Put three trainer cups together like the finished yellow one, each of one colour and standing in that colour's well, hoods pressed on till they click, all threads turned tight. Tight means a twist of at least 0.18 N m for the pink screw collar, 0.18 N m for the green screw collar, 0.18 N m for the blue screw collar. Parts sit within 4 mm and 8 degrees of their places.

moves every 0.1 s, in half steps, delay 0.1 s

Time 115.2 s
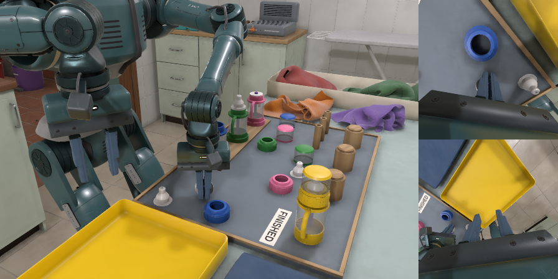C525 R458570367500600500411500455034e382519367 L496618419500600502400500497004e513532485

L500484500
L500460500e506468504
L498440500
L500456500
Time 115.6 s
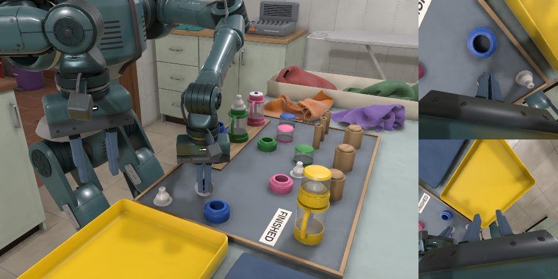C525 R458571367500600500411500455034e382519367 L496611419500600502400500497004e513529485

L500486500
L500500500
hold
hold
L500498504492502500522
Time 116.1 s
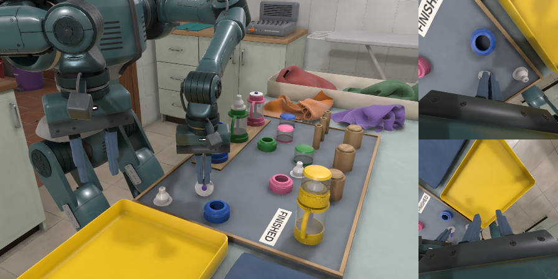C525 R458570367500600500411500455034e382519367 L496608419500600502400500497004e514525486

L502494506482506501500
L502494508478508501500
L500494508480508501500
L500496506488504499500
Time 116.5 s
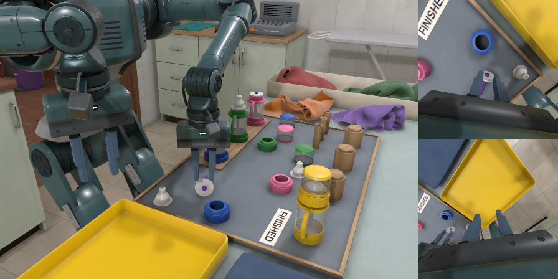C525 R458570367500600500411500455034e382520367 L496606421499599488400500502026e520522493

hold
hold
hold
L500516500500502500500
L500532500500504500500
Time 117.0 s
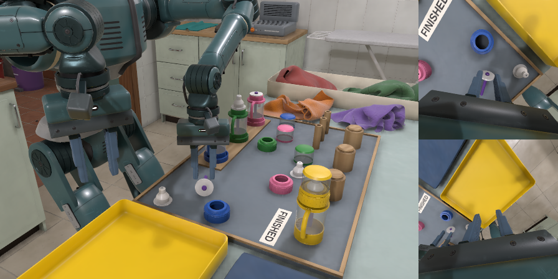C525 R458570367500600500411500455034e382520367 L496607421500599486400500503026e520522493

L500538498
L500534496
L500524496
L500514498
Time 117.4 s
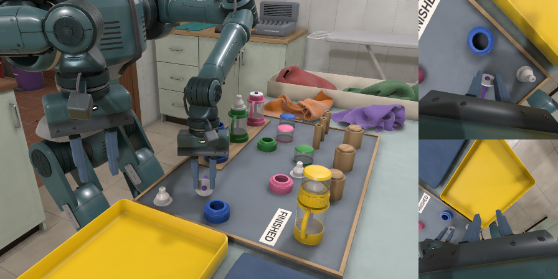C525 R458570367500600500411500455034e382520367 L496614421500599486400500504026e519527492

L500506502
L500502504
L502500504
hold
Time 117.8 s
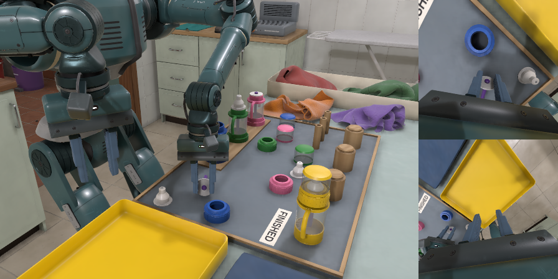C525 R458570367500600500411500455034e382520367 L496615421499599486400500504026e520528492

hold
L500500500500500500481
hold
hold
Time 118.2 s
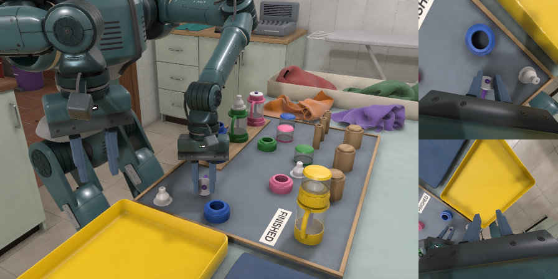C525 R458570367500600500411500455034e382520367 L496615421500599486400500504015e520528492

hold
hold
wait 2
L500494500
L500486500
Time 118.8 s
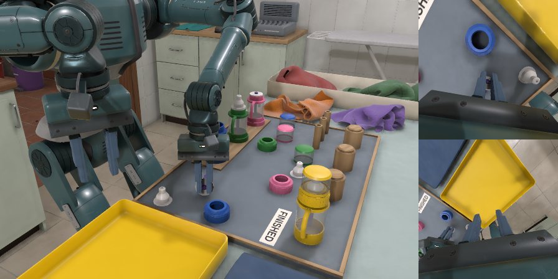C525 R458570367500600500411500455034e382520367 L496615421500599486400500504011e520527492

L500474500
L500462500
L500456500
L500458500
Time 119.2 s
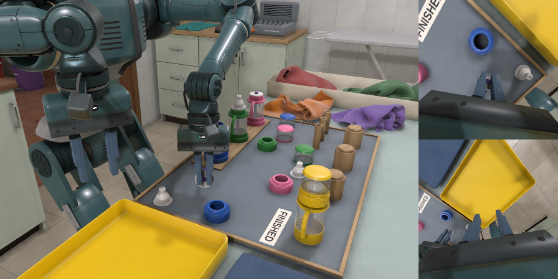C525 R458570367500600500411500455034e382519367 L496608421500599486400500504011e521523494

L498474498
hold
L500500500
hold
hold
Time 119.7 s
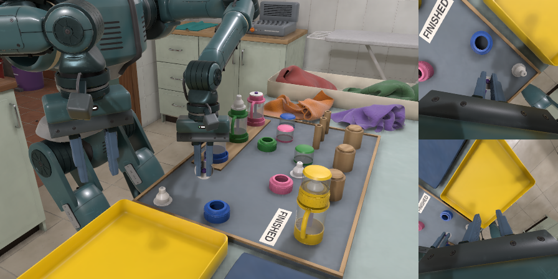C525 R458570367500600500411500455034e382520367 L496604421500599486400500504011e521521494

hold
L504488496498504506500
L506472492493510512500
L512456491487516517500
L516446493483520523500
